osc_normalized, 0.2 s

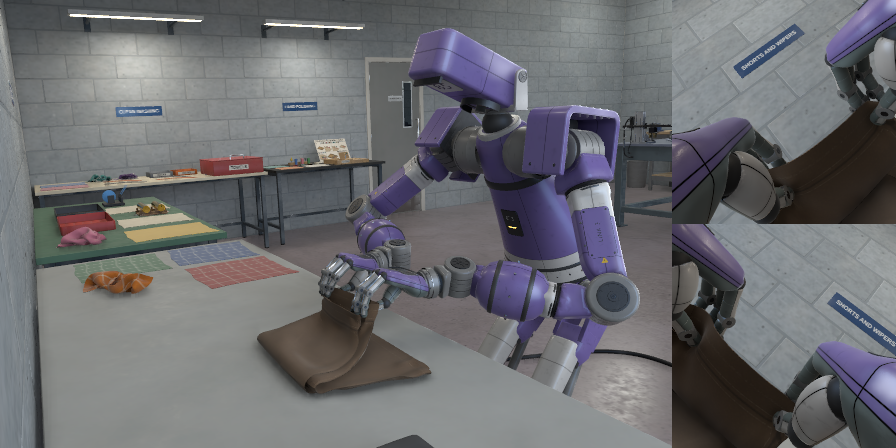R 524 -67 880, 76 6 -64, 62 20 76, 0, tips 16 46 121, 16 59 125, 4 58 125, -13 52 122. L 526 64 879, 76 -8 -64, -62 18 -76, 0, tips 15 -48 121, 25 -57 126, 4 -58 126, -12 -51 122. Base. Camera 1065 977 1257, -47 -87 -18, -88 48 -5

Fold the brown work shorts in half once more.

[-0.044, 0.000, -0.065, -0.002, -0.121, 0.000, 1.00, 0.000, 0.000, 0.000, 0.000, 0.000, 0.000, 0.000, 0.000, 0.000, 0.000, 0.000, 0.000, -0.046, 0.006, -0.060, -0.015, -0.122, 0.002, 1.00, 0.000, 0.000, 0.000, 0.000, 0.000, 0.000, 0.000, 0.000, 0.000, 0.000, 0.000, 0.000, 0.000, 0.000, 0.000]
